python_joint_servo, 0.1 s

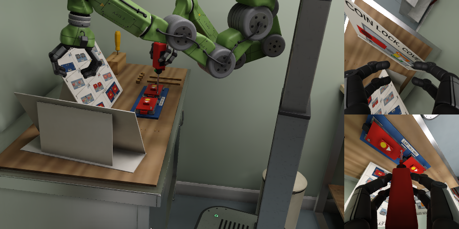R joints -22 -22 78 84 136 150 4, 449 24 194, 28 41 -87, -83 55 -1, 35, tips 18 -25 146, 18 25 146, -18 25 146, -18 -26 146. L joints 39 40 71 10 119 149 -59, 521 559 265, 11 9 -99, 75 65 14, 45, tips 18 31 131, 18 -30 131, -18 -30 131, -18 29 130. Torso joints 737. Base. Camera -54 1448 621, 26 -87 -41, -95 -32 6
right.servo_j([-0.379, -0.391, 1.362, 1.474, 2.366, 2.619, 0.070])
right.gripper.move(0.035)
right.move_thumb(0.018, -0.025, 0.146)
right.move_index(0.018, 0.025, 0.146)
right.move_middle(-0.018, 0.025, 0.146)
right.move_ring(-0.018, -0.026, 0.146)
left.servo_j([0.686, 0.702, 1.236, 0.177, 2.080, 2.597, -1.031])
left.gripper.move(0.045)
left.move_thumb(0.018, 0.031, 0.131)
left.move_index(0.018, -0.030, 0.131)
left.move_middle(-0.018, -0.030, 0.131)
left.move_ring(-0.018, 0.029, 0.130)
torso.move(0.737)
base.move(0.000, 0.000, 0.000)

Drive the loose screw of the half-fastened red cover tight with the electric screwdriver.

right.servo_j([-0.380, -0.390, 1.355, 1.475, 2.368, 2.615, 0.073])
right.gripper.move(0.020)
right.move_thumb(0.018, 0.011, 0.128)
right.move_index(0.018, -0.022, 0.117)
right.move_middle(-0.018, -0.022, 0.118)
right.move_ring(-0.018, 0.022, 0.119)
left.servo_j([0.685, 0.704, 1.234, 0.177, 2.081, 2.596, -1.030])
left.move_thumb(0.018, 0.030, 0.131)
left.move_middle(-0.018, -0.029, 0.130)
